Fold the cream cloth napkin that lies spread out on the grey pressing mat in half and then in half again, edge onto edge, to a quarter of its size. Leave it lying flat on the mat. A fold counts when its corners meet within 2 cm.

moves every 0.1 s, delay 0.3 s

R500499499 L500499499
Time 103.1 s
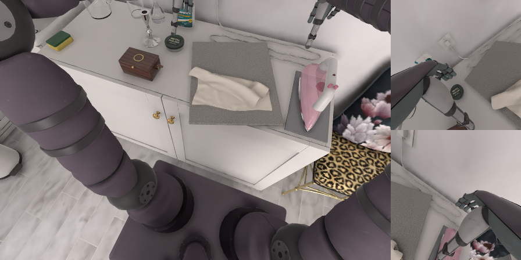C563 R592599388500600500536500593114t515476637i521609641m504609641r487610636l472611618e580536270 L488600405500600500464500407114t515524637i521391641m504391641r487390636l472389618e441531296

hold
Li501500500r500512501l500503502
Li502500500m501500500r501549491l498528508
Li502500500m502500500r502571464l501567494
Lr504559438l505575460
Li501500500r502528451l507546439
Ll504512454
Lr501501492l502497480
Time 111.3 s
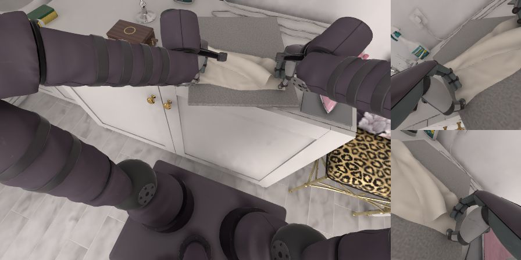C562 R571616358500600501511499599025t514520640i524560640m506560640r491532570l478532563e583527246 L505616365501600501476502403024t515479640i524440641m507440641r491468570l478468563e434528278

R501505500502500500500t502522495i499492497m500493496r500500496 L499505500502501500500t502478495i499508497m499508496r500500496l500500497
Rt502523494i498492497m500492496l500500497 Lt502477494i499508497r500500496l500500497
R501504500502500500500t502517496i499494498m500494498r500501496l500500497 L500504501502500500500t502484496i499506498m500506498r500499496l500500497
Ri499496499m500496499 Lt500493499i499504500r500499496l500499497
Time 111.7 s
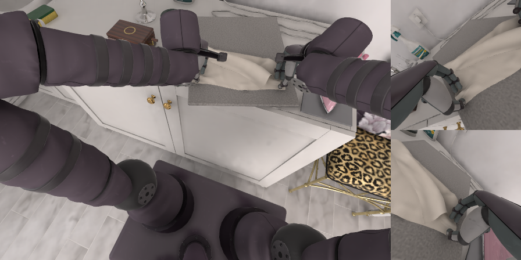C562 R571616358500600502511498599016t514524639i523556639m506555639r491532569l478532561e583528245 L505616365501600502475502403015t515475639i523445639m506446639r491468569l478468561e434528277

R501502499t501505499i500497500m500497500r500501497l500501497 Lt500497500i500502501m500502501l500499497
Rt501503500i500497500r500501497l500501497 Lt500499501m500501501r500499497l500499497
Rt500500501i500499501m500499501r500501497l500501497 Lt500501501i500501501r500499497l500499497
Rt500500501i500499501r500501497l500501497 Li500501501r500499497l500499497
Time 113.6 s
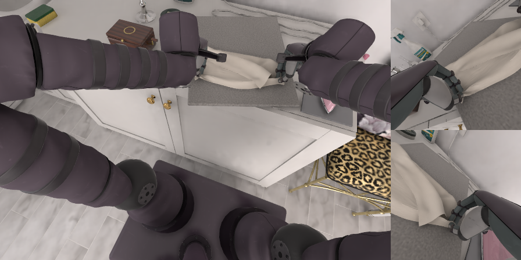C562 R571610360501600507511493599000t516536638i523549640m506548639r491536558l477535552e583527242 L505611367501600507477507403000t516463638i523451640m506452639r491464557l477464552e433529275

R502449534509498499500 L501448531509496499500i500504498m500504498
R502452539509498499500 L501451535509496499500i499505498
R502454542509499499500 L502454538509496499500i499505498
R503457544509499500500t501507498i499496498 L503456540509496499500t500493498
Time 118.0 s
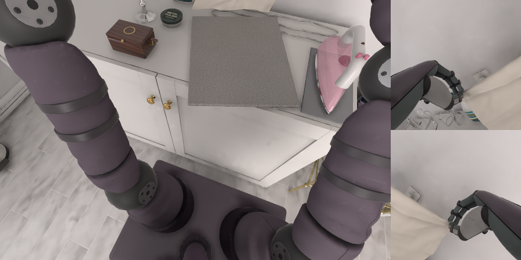C562 R575543435502584554502446584000t515536638i524548640m506547640r491536558l477535552e574547297 L508543437502584554498554416000t516463639i523452640m507453640r491464557l477464552e452531309

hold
R500507490498500500500 L501507490499500500500
R501516481496500500500 L501516481496500500500
R502526469494500500500 L501526469494500501500
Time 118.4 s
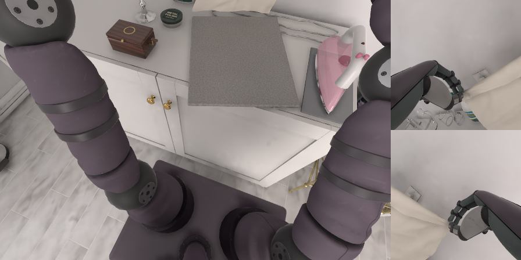C562 R575543435502584554502446584000t515536638i524548640m506547640r491536558l477535552e574547297 L508543437502584554498554416000t516463639i523452640m507453640r491464557l477464552e452531309

R502533462492500501500 L502533462492500501500
R502538457490500501500 L501537458491500501500
R501538456490500500500 L500537457490500500500
R499538456490500500500 L499537457490500500500
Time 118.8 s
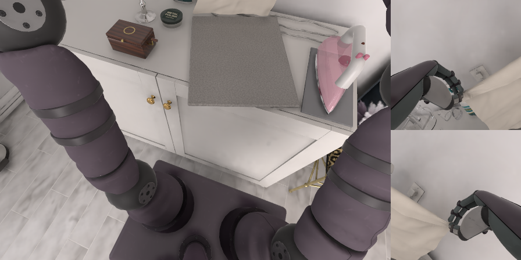C562 R575550428502587550502450587000t515536638i524548640m506547640r491536558l477535552e578540286 L508550429501587550498550413000t516463639i523452640m507453640r491464557l477464552e448529303

R499538457490500500500 L499537457490500500500
R499538457490500501500 L499538457490500500500
R499538457490500500500 L499538457490500500500
R498538457490500500500 L499538457489500501500
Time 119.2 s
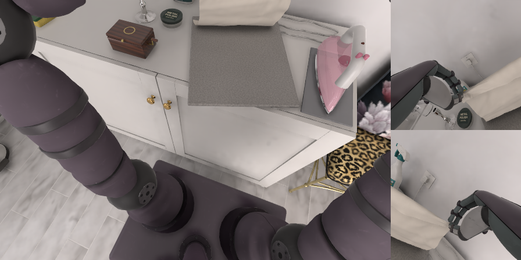C562 R575564412501592540502460592000t515536638i524548640m506547640r491536558l477535552e581533272 L508564414501592540497540408000t516463639i523452640m507453640r491464557l477464552e444528294

R498538457490500500500 L499538457489500501500
R499538457490500500500 L499538457490500501500
R499537457490500501500 L499538457490500500500
R499537457490500501500 L499537457490500500500
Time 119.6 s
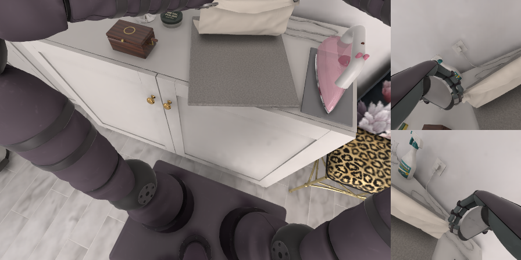C562 R574581394501596527503473596000t515536638i524548640m506547640r491536558l477535552e582530261 L508580396501596526497526404000t516463639i523452640m507453640r491464557l477464552e440527288

R499538457489500500500 L499537457490500500500
R499538456489500500500 L499537457490500500500
R499536457490500500500 L499536457490500500500
R499529462492500500500 L499530462492500501500
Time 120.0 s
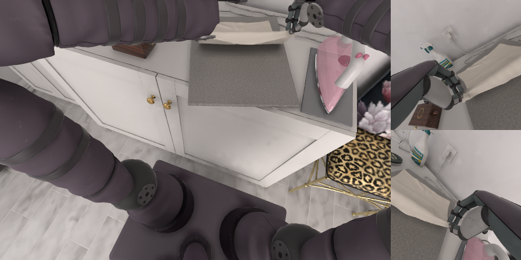C562 R574595378500599515503485599000t515536638i524548640m506547640r491536558l477535552e583528252 L507595380501599515497515401000t516463639i523452640m507453640r491464557l477464552e437527282

R499523469494500500500 L499523469494500501500
R499519481496499500500 L499519481496500500500
R499519491 L500518491
R500517500 L500517500
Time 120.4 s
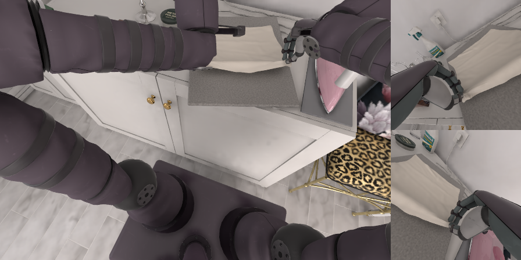C562 R574605365500600505503495600000t515536638i524548640m506547640r491536558l477535552e583528246 L507605367500600506498506400000t516463639i523452640m507453640r491464557l477464552e435528278

R500516504 L500516504
R500513506 L500514506
R499511506 L500511506
R499507504 L499507504
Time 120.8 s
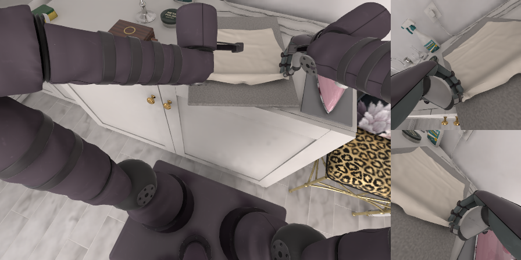C562 R574612362500600503502497600000t515536638i524548640m506547640r491536558l477535552e584528247 L507612364500600503498503400000t516463639i523452640m507453640r491464557l477464552e436528280

hold
R500501499
hold
hold
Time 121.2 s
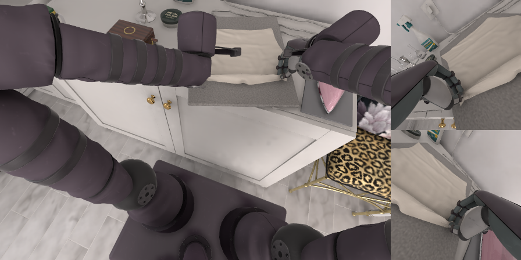C562 R574616364500600503502497600000t515536638i524548640m506547640r491536558l477535552e584528250 L507616366500600503497503400000t516463639i523452640m507453640r491464557l477464552e437527282

R500501499
R500502499t500500499i499502500m500503499r500499502l500499503 L500501499t499500499i500498499m500498499r500501503l501502502
R500502498t500488501i500513501m500514501r500498506l500498505 Lt499513501i501487501m500486501r500504508l501502505
R500502497t500479502i500519501m500521501r501495509l501496508 L500501497t499521501i500481501m500479501r500502509l501503509
R500501496t500478502i501521501m500518501r501497509l501497507 L499500496t499522501i500480501m500482501r500501507l500501507
R500501495t499480501i500516500m500513500r500499507l500499506 L499501495t500519500i500484500r500501506l500502505
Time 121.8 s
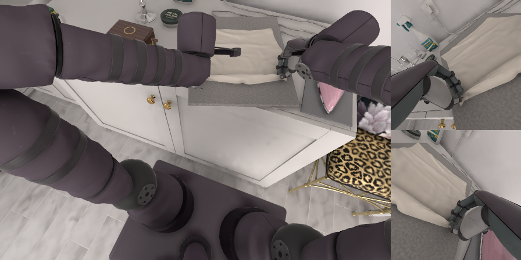C562 R574616364500600503502497600001t515535638i523550639m506552639r491535560l477534554e584528250 L507616366500600503497503400001t516465638i523449639m507449639r491465561l478466554e437527282

R500502494t499483500i500507500m500505500 L500501495t500514500i500491500l500501503
R500502494t500486500i500500501m500501500 L500501495t500511500i500499500
R500502494t500493501i500501500m501500500 L500501494t500510500i500499500
R500501494t500505501i500499500m500498500r500500499l500500499 L500500494t500500501i500502500m500502500r500500499l500500499
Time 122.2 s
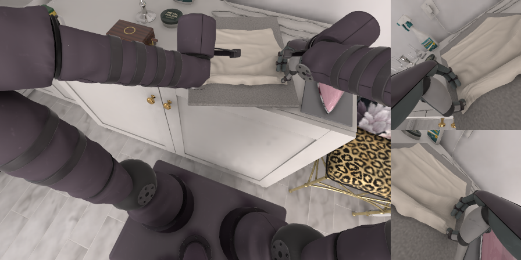C562 R574616363500600503502497600039t515518639i524572640m506571640r491532569l478532562e584528249 L507616365500600503498503400039t515484639i523429640m507431640r491467569l478468562e437528281

R500500494t500511500i500498499m500497499r500500496l500500497 L500499495t500494501i500503500m500504499r500500496l500500497
R500499495t501512499i500496499m500496499 L500497496t500491500i500504499
R500494497i500496499m500496499r500500496l500501497 L500492497m499503499r500500496l500500497
R500486499i500497500r500501496l500501497 L500485499t500492499i500505499m499505499r500499496l500499497
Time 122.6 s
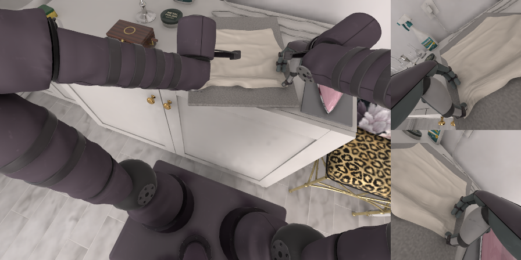C562 R574616362500600503502497600039t515516639i524572640m506569640r491532569l478532562e584528247 L507616363500600503498503400041t515487639i523429640m507433640r491468569l478468562e436528280

R500471502t499491501i500501501m500503501r500500504l500500503 L501472502t500504501i500499501m500496501r500500504l500500503
R500460507l500499504 L501461507
R500453517m500503501 L501454517
R500453527 L500453527
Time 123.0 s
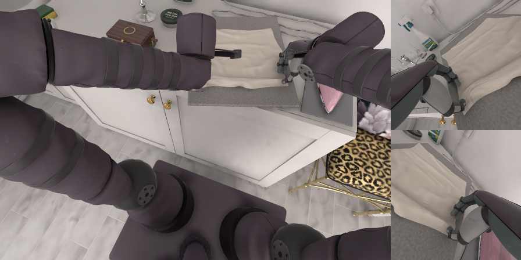C562 R574611361500600503502497600029t516523639i524568640m506566639r491533565l478533559e583528246 L507611363500600503498503400029t515480639i523434639m506437639r491467565l478468559e435528278

R500459537 L500459538
R500468541 L501468541
R501481530 L500481530
hold
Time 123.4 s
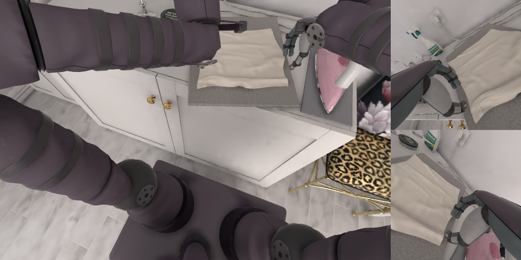C562 R574595370500600503502497600039t515515639i524570640m506569640r491532570l478532562e583528251 L507595372501600503497503400039t515485640i523431640m506431640r491468570l478468563e436528281

hold
hold
hold
R501508508 L502508506
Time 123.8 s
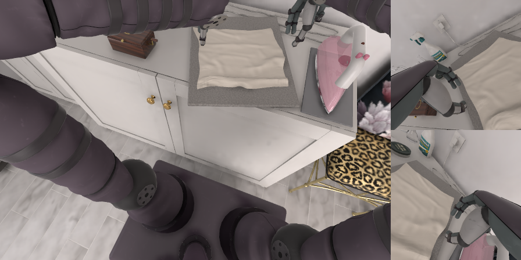C562 R574590378500600502502498600039t515515639i524570640m506569640r491532570l478532562e582529257 L507591379500600502497502400039t515485640i523431640m506431640r491468570l478468563e439527285

R502516517 L504517513500499500500
R503528525499499500500 L505529520499498500500
R503534527499498500500 L505535521499498500500
R503537523 L504537518499498500500
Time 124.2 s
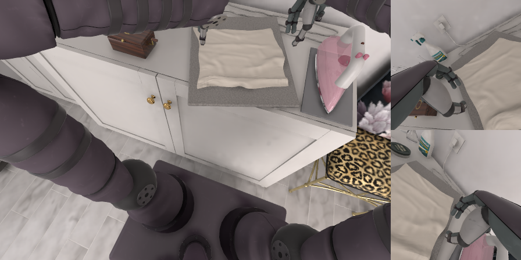C562 R574592379500600503502497600039t515515639i524570640m506569640r491532570l478532562e583530261 L508592381500600503497503400039t515485640i523431640m506431640r491468570l478468563e440527287

R502534517500498500500 L503534513
R501530510 L502529508500499500500
R500525506e504507512 L501524505
R500521503 L500520503
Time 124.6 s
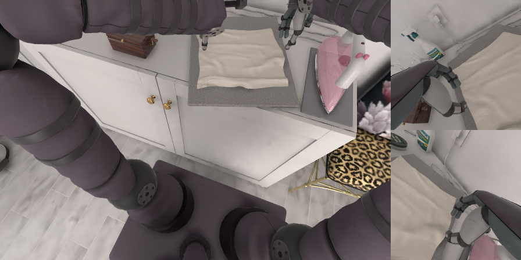C562 R575606389500600501500499600039t515515639i524570640m506569640r491532570l478532562e583534271 L510606388500600501500501400039t515485640i523431640m506431640r491468570l478468563e444528296

R500517501 L500517500
R499514499 L500513499
R499509499 L499509499
R500506499 L499505499
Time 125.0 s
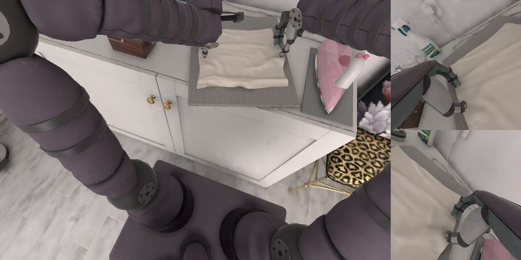C562 R576614391500600501499499600039t515515639i524570640m506569640r491532570l478532562e584536274 L510614390500600501501501400039t515485640i523431640m506431640r491468570l478468563e446528299

R500506499 L499505499500499500500
hold
Li501499501
Lm500499500
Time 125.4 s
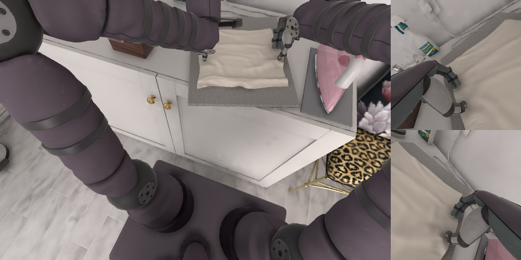C562 R575615392500600502499498600040t515514639i523569640m506569640r491532570l478532562e584536275 L510616390500600501501501400039t515485640i523431640m506431640r491468570l478468563e446528300

Rt501507501i500495501m500495501 Lt500493500i500505500m500505500
Rt501513500i500489500m500489500 L500504499t500488500i500511500m500512500
R500505498i500488500m500488500 Li500512500
Rt501506499i500498499m500498499 L499504500t501495499i500501499m500501499
Rt502515497i499496498m500496498r500500497l500500498 Lt502486497i499504498m500503498r500500497l500500497
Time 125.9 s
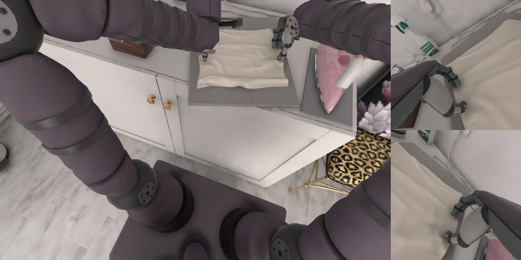C562 R575615392500600502499498600038t514515640i524568641m506567641r491532570l478532562e584536276 L510616391500600501501501400037t515485640i524433641m506433640r491468570l478468563e446529300

R501506500501500500500t502522495i499493497m500493496r500500496l500500497 L499504500501500500500t502478495i498508497m499507497r500500496
Rt502524494i499490497m500491496 L499504500t502476495m499510497l500500497
Rt502518496r500501496l500501497 Li499507498r500499496l500499497
R500503500502500500500t501510498i499495499m500496499l500501497 L499502499502500501500t501492498i500506499m500505499l500499497
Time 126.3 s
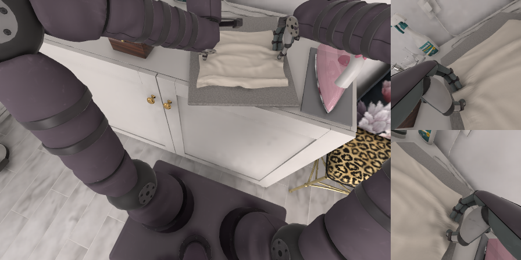C562 R575615391500600501499499600016t515526638i523557639m506556638r491532568l478532561e584536276 L510616390500600501501501400014t515472638i523443639m506443638r491468568l478468560e447529301

R500502498m500496500r500501497l500501497 Lt500494499i500505500r500499497l500499497
Rr500501497l500501497 Lt500496499i500504500m500503500r500499497l500499497
R500503499501500500500t500504499i500496500m500497500r500501497l500501497 Lt499498500i500503500m500501501r500499497l500499497
Rt500501501i500498501m500499501r500501497l500501497 L499502498500500500500t499500501i500502501r500499497l500499497
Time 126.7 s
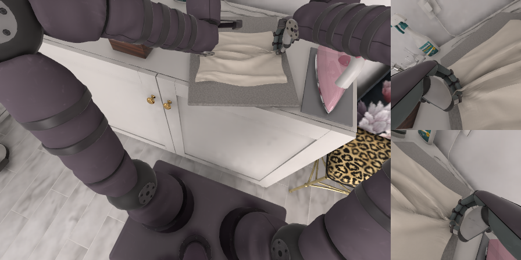C562 R575616391500600503499497600000t516539636i522552637m506551636r491533564l478533557e584535275 L510616390500600503501503400000t517461636i523448638m506450637r491467564l478467557e446528300

Rt500498501i501499501m500500501r500501497l500501497 Lt499502501i500501501m501499501r500499497
Rt500497501m500500501 Lt499503501r500499498l499499499
Rt500497501i501501501m500500501l500501500 L500503499t499503501i500500501m500499501r500500501l500500501
Rt499496502m500501501r500500502l500500502 Lt499504501i500499501r500501503l500501503
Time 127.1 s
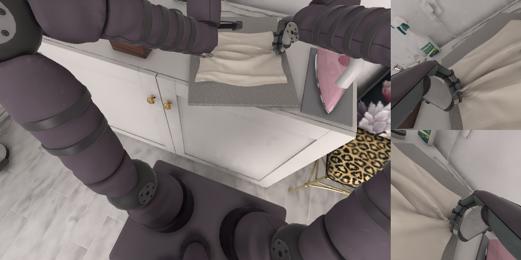C562 R575616392500600505499495600000t516538637i522551639m506550638r491535560l478534554e584535274 L510616391500600504501504400000t516463637i523449639m506450638r491465560l478466553e446528300

Rr500499504l500499504 L500503498r500501504l500501504
Rt500500501i500500501m500499500l500499503 Lt500499500i500501500m500502499
Rt500503500i499498500m500497500r500500499l499500500 Lt500496500i500502500m500503499r500500499l500500499
Rm500497499r500501497l500501498 Lt500495499r500499497l500499497
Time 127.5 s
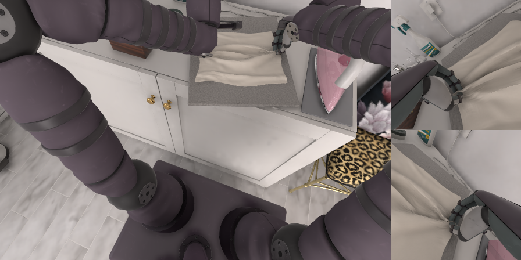C562 R575616392500600505499495600000t516537637i523550639m506550639r491535561l478534554e584535274 L510616391500600504501504400000t516464638i523450639m506449639r491466562l478466556e446528300

Rt500504499i500497499m499497499l500501497 Li500503499
Rm499497499r500501498 Lt500495499m500503499r500499497l500499498
Rl500501498 Lr500499498l500499498
Rr500501499
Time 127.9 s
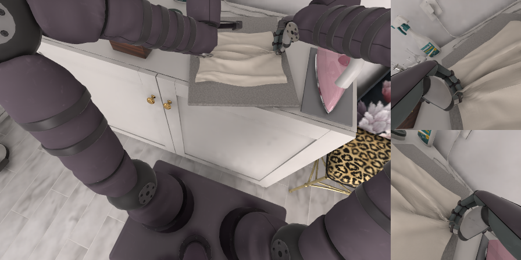C562 R575616392500600505499495600000t515537638i523550639m507549639r491535560l477535554e584535274 L510616391500600504501504400000t516463638i523450639m506451639r491465560l477466554e446528300

R501504498 Li499504499
R501501498 L500499499500500500500
R501495499500500500500 L500494500501500500500
R501485501502500500500m500497499 L500484502502500500500m500503499
R501473503503501500500i499497499 L500471504504501500500t500494498
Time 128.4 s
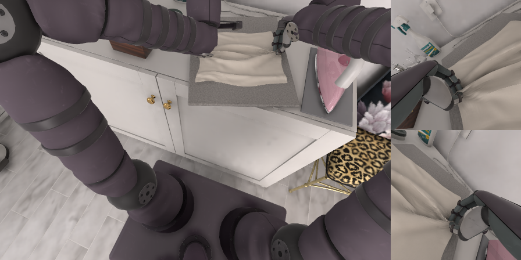C562 R575615392500600505499495600000t515537638i524550639m506549639r491536558l477536552e584535274 L510616391500600504501504400000t516463638i523450640m506452639r491464558l477465552e446528300

R500461508505501500500t500505499 L500459508505501500500i499504499
R500454512506501500500 L500452513506501500500
R501450519507501500500m500497499 L501450520506501500500
R501451524507501500500i499496499 L502451526507501500500m500503499
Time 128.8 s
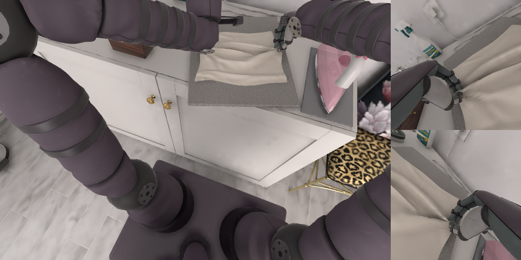C562 R575610392500600507499493600000t515537638i523550639m506548639r491536558l477536552e583534272 L510609392500600507501507400000t516463638i523450640m506452639r491464558l477465552e445528297

R501455530507501500500 L503455532507501500500i499504498
R502459534507501500500m500496498 L502459537507501500500
R502463538507500500500t500506498 L503464542507501500500
R502467542507500500500 L503468545507500500500
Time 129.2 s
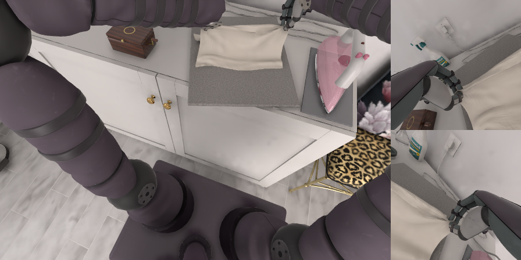C562 R576592401500599515501485599000t515537638i523549640m506548640r491536558l477536552e582535275 L510592400500599515499515401000t516464638i523451640m506452639r491464558l477465552e446528298

R503471544507501500500 L503471547507500500500
R502473545507501500500 L503473548508501500500
R502476541507501499500 L502477543507501500500
R502481534506501499500 L502482535506501500500
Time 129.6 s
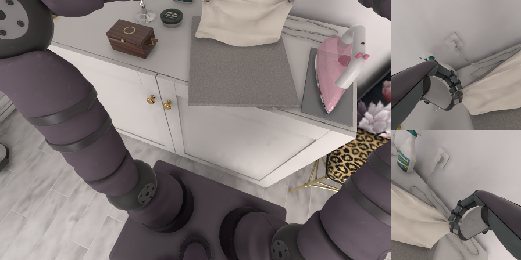C562 R577578418500597524501476597000t515537638i523549640m506548640r491536558l477536552e580541287 L512578419500597524499524403000t516464638i523451640m506452639r491464558l477465552e451530306

R502488521 L501488522
hold
hold
L500499498501500500500
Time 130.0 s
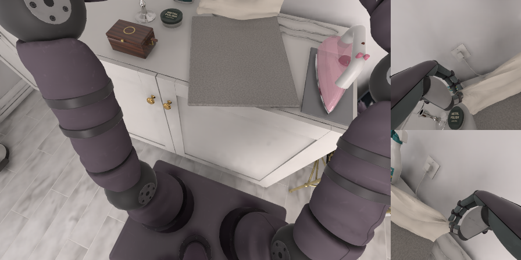C562 R577571430501596530502470595000t515537638i523549640m506548640r491536558l477536552e575550299 L512571432501596530497530405000t516464638i523451640m506452639r491464558l477465552e456533313

hold
hold
hold
hold
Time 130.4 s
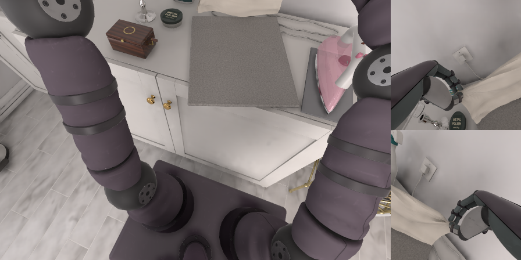C562 R577571432501595531502469595000t515537638i523549640m506548640r491536558l477536552e575551300 L512570433501595531497531405000t516464638i523451640m506452639r491464558l477465552e456533314

hold
hold
hold
hold
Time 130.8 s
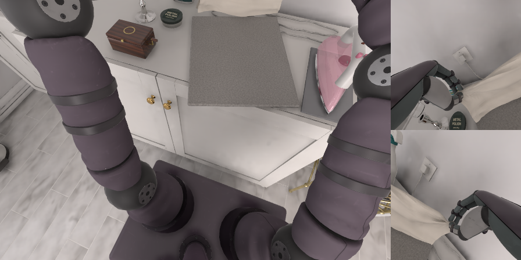C562 R577571432501595531502469595000t515537638i523549640m506548640r491536558l477536552e575551300 L512570433501595531497531405000t516464638i523451640m506452639r491464558l477465552e456533314

hold
hold
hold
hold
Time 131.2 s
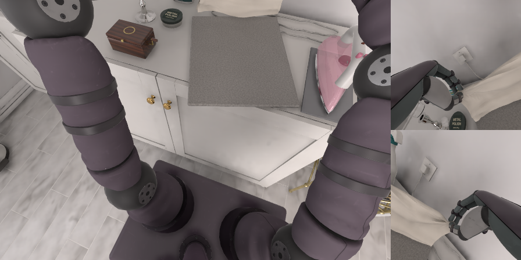C562 R577571432501595531502469595000t515537638i523549640m506548640r491536558l477536552e575551300 L512570433501595531497531405000t516464638i523451640m506452639r491464558l477465552e456533314

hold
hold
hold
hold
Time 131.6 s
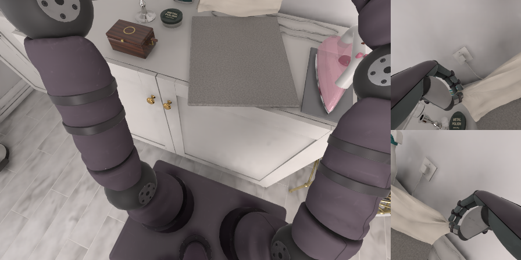C562 R577571432501595531502469595000t515537638i523549640m506548640r491536558l477536552e575551300 L512570433501595531497531405000t516464638i523451640m506452639r491464558l477465552e456533314

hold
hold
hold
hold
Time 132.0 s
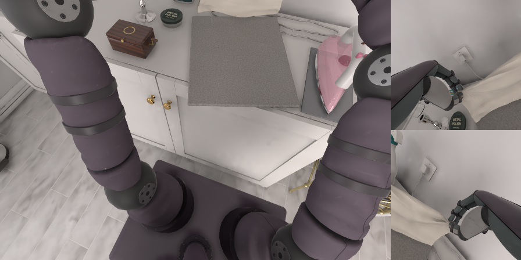C562 R577571432501595531502469595000t515537638i523549640m506548640r491536558l477536552e575551300 L512570433501595531497531405000t516464638i523451640m506452639r491464558l477465552e456533314

R500505492 L500506492499500500500
R500513484499500500500 L500513484498500500500
R500519475497500500500 L500519476498500500500
R500524469496500501500 L500522470497500500500
